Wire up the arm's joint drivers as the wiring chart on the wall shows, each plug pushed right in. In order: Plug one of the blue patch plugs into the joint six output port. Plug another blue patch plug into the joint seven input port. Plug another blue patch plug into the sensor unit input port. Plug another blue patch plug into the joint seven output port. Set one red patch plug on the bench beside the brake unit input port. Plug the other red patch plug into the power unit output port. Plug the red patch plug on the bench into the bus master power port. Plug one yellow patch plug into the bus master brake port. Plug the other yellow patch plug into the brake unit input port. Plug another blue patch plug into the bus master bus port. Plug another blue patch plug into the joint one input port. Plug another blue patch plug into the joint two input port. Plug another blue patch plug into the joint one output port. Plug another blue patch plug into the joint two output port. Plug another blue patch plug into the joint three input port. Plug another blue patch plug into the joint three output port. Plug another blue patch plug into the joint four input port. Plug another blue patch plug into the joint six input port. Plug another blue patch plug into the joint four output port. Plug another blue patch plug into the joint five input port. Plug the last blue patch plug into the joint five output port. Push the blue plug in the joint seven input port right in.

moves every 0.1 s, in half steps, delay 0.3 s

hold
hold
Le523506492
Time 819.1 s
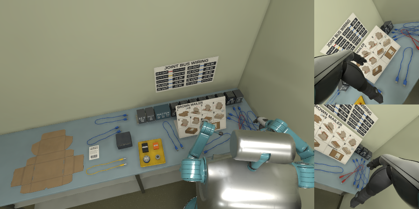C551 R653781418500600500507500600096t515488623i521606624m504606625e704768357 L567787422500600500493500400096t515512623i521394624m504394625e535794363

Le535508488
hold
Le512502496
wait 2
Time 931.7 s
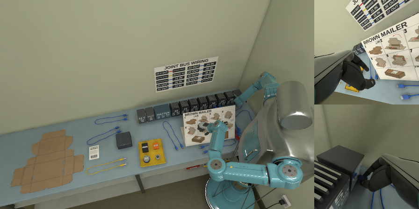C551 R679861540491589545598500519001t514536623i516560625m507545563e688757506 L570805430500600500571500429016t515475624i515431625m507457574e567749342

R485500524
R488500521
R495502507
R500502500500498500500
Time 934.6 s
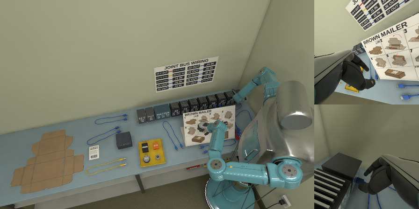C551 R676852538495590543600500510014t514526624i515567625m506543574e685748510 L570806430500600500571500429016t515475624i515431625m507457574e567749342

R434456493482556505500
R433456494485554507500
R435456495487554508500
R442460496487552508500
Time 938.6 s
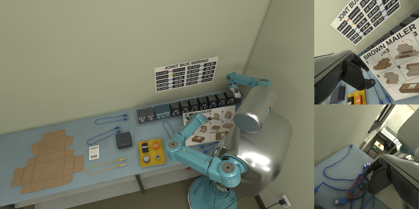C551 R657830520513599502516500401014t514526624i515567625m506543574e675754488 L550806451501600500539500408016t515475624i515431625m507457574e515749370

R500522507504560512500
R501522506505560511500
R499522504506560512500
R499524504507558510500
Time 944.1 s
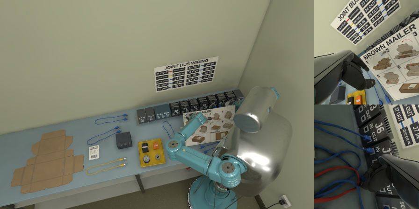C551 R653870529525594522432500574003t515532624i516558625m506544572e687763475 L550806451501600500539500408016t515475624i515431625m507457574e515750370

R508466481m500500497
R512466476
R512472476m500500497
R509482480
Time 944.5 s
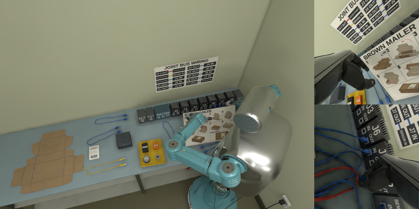C551 R654865527525594523432500574003t515533624i516558625m506544568e689758477 L550806451501600500539500408016t515475624i515431625m507457574e515750370

R505492489m500500497
hold
hold
Rt502517494m500501499
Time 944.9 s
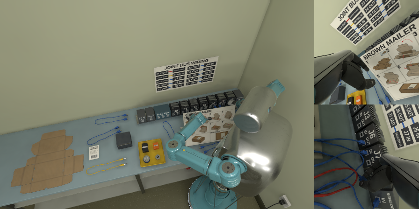C551 R656859523525594523432500574003t516533624i516558625m506544565e691750479 L550806451501600500539500408016t515475624i515431625m507457574e515750370

hold
hold
hold
hold
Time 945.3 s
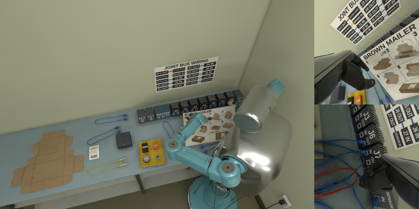C551 R656859522525594522432500574003t516533624i516558625m506544563e691749479 L550806451501600500539500408016t515475624i515431625m507457574e515750370

R496500499500498500500e506504492
R482500502500488500500e504510491
R462500505500474500500e501514491
R443498508502460501500e497518493
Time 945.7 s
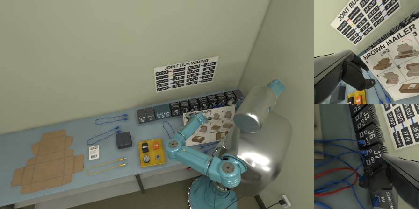C551 R656859522525594522432500574003t516533624i516558626m506545563e691749479 L550806451501600500539500408016t515475624i515431625m507457574e515750370

R437496507500448500500e497518493
R441492507500440500500e499518492
R455490505499440502500
R470488501499444502500
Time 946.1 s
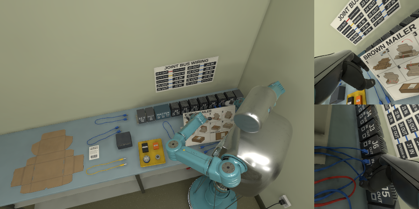C551 R647859523519594528417500556003t516533624i516558626m506545563e691752477 L550806451501600500539500408016t515475624i515431625m507457574e515749370

R485490497500450500500
R498494496500456500500
R503494495500464500500
R506496495500472500500
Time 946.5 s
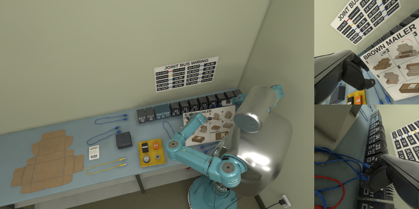C551 R637857524505594533401500517003t516533624i516558626m506545563e692756474 L550806451501600500539500408016t515475624i515431625m507457574e515749370

R506498495500480500500
R503498495499488502500
hold
R500500500
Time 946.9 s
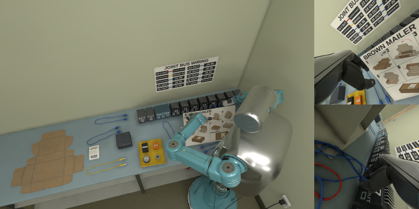C551 R638856523497594534400500492003t516533624i516558626m506545563e693762469 L550806451501600500539500408016t515475624i515431625m507457574e515749370

hold
hold
R500500500
hold
hold
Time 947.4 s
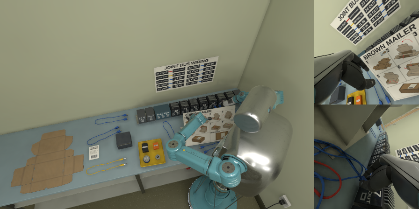C551 R638856523496594533401499488003t516533624i516558626m506545563e693763468 L550806451501600500539500408016t515475624i515431625m507457574e515749370

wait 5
R500502503501496498500
R499506504500494497500
R498508506498492499500
R499508509500492500500
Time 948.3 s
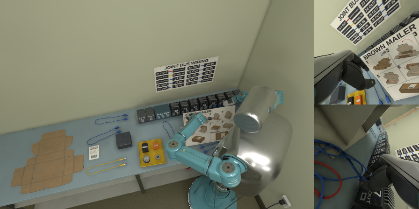C551 R638856523496594533401499488003t516533624i516558626m506545563e693763468 L550806451501600500539500408016t515475624i515431625m507457574e515749370

R500510507500494500500
R500508507500494500500
hold
hold
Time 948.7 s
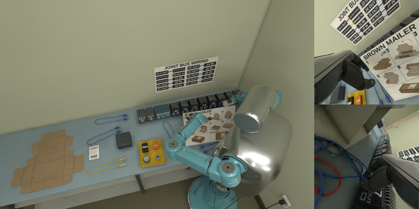C551 R638857524495594533402500483003t516533624i516558626m506545563e691765469 L550806451501600500539500408016t515475624i515431625m507457574e515749370

hold
R508504503
R515510506499500502500
R522514511497500505500
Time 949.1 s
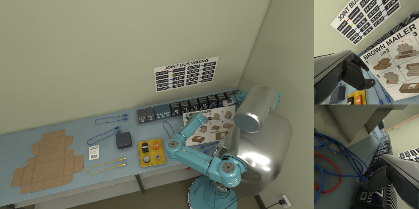C551 R638858525494594533402500480003t516533624i516558626m506545563e689766469 L550806451501600500539500408016t515475624i515431625m507457574e515749370

R525516513497500505500
R519512511498500503500
R510506507
hold
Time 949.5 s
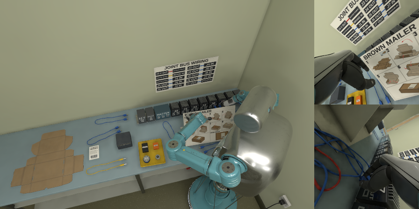C551 R641860527492595532402498480003t516533624i516558626m506545563e687769469 L550806451501600500539500408016t515475624i515431625m507457574e515749370

hold
hold
R500500503499500502500
R500500507497500500500
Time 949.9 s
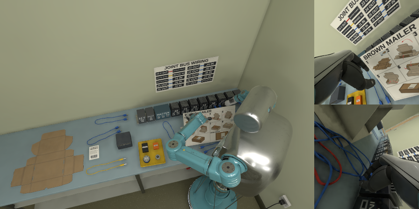C551 R643862528490595531402497480003t516533624i516558626m506545563e685771469 L550806451501600500539500408016t515475624i515431625m507457574e515749370

R497500508497500500500
R499500509
R499500509
R499498509
R499498509
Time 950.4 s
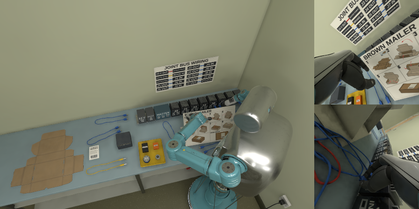C551 R643862529490595529402496480003t516533624i516558626m506545563e683772470 L550806451501600500539500408016t515475624i515431625m507457574e515749370

R500498510
hold
hold
hold
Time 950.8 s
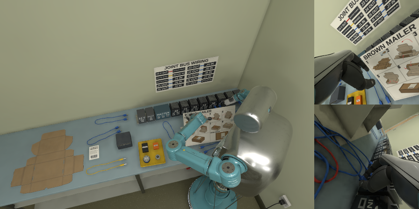C551 R643861531490595529402496480003t516533624i516558626m506545563e681772471 L550806451501600500539500408016t515475624i515431625m507457574e515749370

Rt501520492i504478490
Rt503532485i507467482m500500501
R500498510503502500500t504538480i509462477
R501498513t504539479i509461476
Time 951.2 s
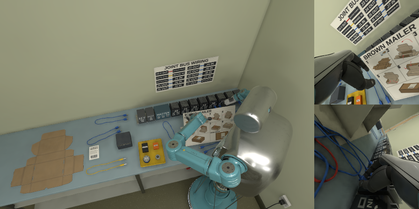C551 R643861531490595529402496480003t517533624i516559626m506545563e681772471 L550806451501600500539500408016t515475624i515431625m507457574e515749370

R500498514m500500499
R501498516
R501498520
R501498523503502500500
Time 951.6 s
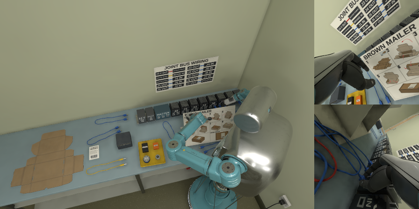C551 R643861532490595529402496480002t517535624i516558625m506545564e681772471 L550806451501600500539500408016t515475624i515431625m507457574e515749370

R503498524
R503498524
hold
hold
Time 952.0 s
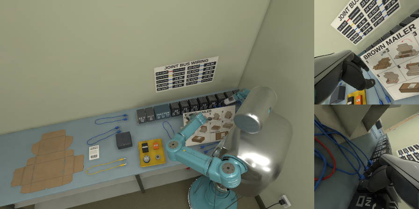C551 R643861533490595529402496480002t517535623i516559625m506545563e679773472 L550805451501600500539500408016t515475624i515431625m507457574e515749370

R501498508
R497500500501500498500
R497500500500500500500
hold
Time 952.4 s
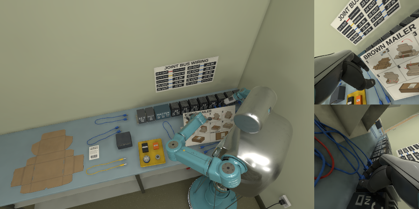C551 R642861533490595529402496480002t517535623i516559625m506545563e678773473 L550805451501600500539500408016t515475624i515431625m507457574e515749370

hold
Rt503530487i506469484
R499500502t501511496i502489496
Rt500499500i500501500
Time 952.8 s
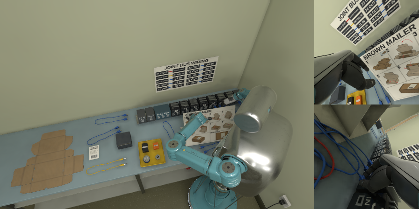C551 R642861533490595529402496480002t516535623i516558625m506545563e679773472 L550806451501600500539500408016t515475624i515431625m507457574e515749370

Rt500499500i500501500
Rt500499500i500502500
Rt500499500i500502500
Rt500495500i499506500m500500502
Rt499493500i499507500
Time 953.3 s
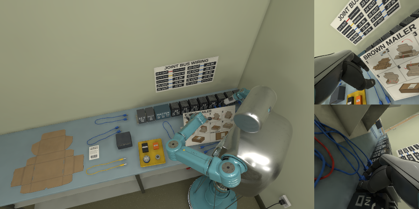C551 R642861533490595529402496480006t516532624i516561626m506545563e679773472 L550806451501600500539500408016t515475624i515431625m507457574e515749370

Ri499505500m500499507
Rt499498500m500499504
Rm500499507
R501494498m500500505
R502488497m500500505
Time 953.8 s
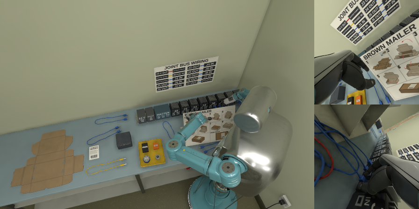C551 R642861533490595529402496480015t516526624i515567626m506545565e679773472 L550806451501600500539500408016t515475624i515431625m507457574e515749370

R501476496
R499466492498498499500m500500502 L498500499
R496450488493496500500 L491498499
R492434484487492498500 L482496497
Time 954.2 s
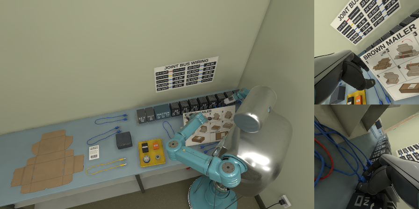C551 R642860533490595529402496480015t515526624i515568626m506543572e681772472 L550806451501600500539500408016t515475624i515431625m507457574e515749370

R483418478479486495500e526424536 L473494496
R476408475473482493500e512414545 L467494494
R470402474467480491500 L461492492
R467398474464478489500 L459492493
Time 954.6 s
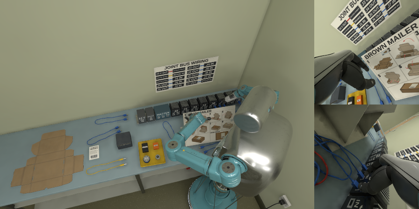C551 R642850530490597524403496477015t515526624i515568626m507543574e688763473 L549805451501600500539500408016t515475624i515431625m507457574e514749369

R467396474465478487500 L457492492
R467396474466478486500 L457490492
R468400475466478486500 L459490493
R472404478469480485500 L459492493
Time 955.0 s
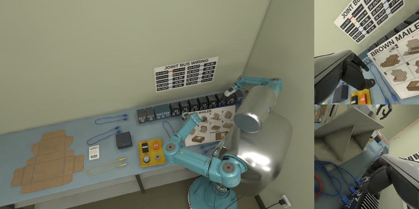C551 R636829524495600501407496464015t515526624i515568626m507543574e688746483 L541804449501600500539500408016t515475624i515431625m507457574e510747365

R473412479472482485500 L463494493
R475424480476484485500 L470494494
R480442483481488489500 L476496495
R486462488486492492500 L484496498
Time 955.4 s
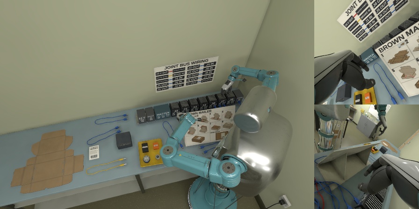C551 R629808517508597478413496451015t515526624i515568626m507543574e682738489 L532802448501600500539500408016t515475624i515431625m507457574e507745360

R493480495493494495500 L491498499
hold
hold
hold
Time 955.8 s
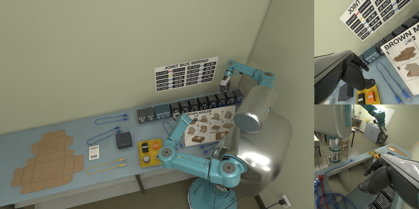C551 R626795513519592466418496444015t515526624i515568626m507543574e676743491 L526801447501600500539500408016t515475624i515431625m507457574e505744357

Lt500502501i500497501
Lt500512502i500486502
Lt500525502i500473501
Lt501532499i501469498
Lt501526497i501477496
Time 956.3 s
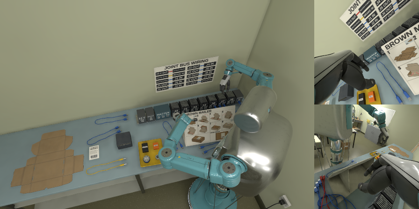C551 R625794513520592466418497443015t515526624i515568626m507543574e676744491 L526801446501600500539500408017t515476624i515431626m507457574e505744357

hold
hold
hold
hold
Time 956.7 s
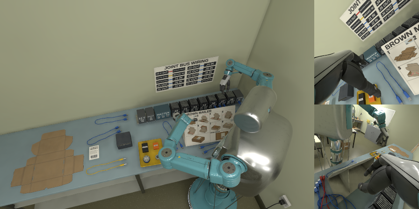C551 R625794513520592466418496443015t515526624i515568626m507543574e676744491 L526801446501600500539500408063t515506625i515399625m507456574e505744357

Rt500498501i500504501
Rt499488503i499515502
Rt500474502i500528501
Rt500467498i500532497
Rt501473496i501523496
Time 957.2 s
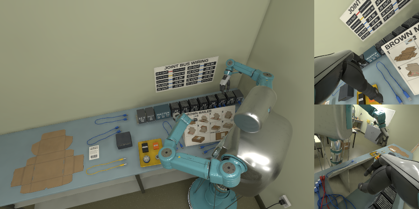C551 R625794513520592466418496443015t515526624i515568626m507543574e676744491 L526801446501600500539500408070t515512623i516397625m507456574e505744357

hold
hold
hold
hold
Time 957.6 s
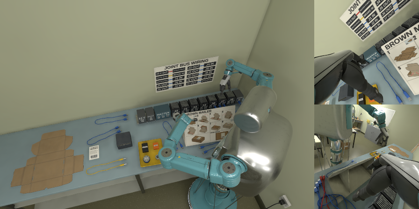C551 R625794513520592466418496443062t515495625i515600626m506543574e676744491 L526801447501600500539500408070t515512623i516397625m507456574e505744357

Ri500501500
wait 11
Re500512497
hold
R500502497t500508502i500497501e499520494 Lt500494502i500503501
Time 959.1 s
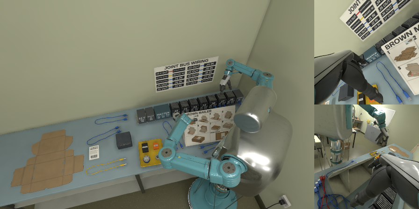C551 R625794513520592466418496443071t516488623i515604624m506543574e676744491 L526801446501600500539500408070t515512623i516397625m507456574e505744357

R504502488499504502500t500513501i500491501e513510489 Lt500488501i500508500
R506504475498508503500t500515500i500487501e528500485 Lt500485501i500512501
R508506464498510503500t500513495i500488498e541496477 Lt500489499i500511498
R508510457499512504500t500512489i500490491e545512468 Lt500492494i500511490
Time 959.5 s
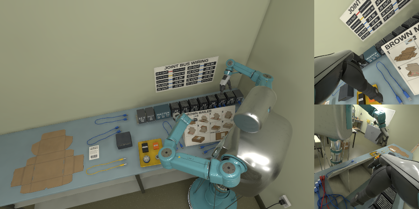C551 R625794513520592466418496443067t516491624i515603625m506543574e675746491 L526801447501600500539500408067t515510624i516399625m507456574e505744357

R510510455498514506500t500512484i500488484 Lt500490488i500511483
R515516444497518508500t500510487i501489485 Lt500489483i500510484
R521524419497526510500t500511492i501490490 Lt500490487i501509491
R526528398498534513500t501510497i501490497 Lt501489492i501510497
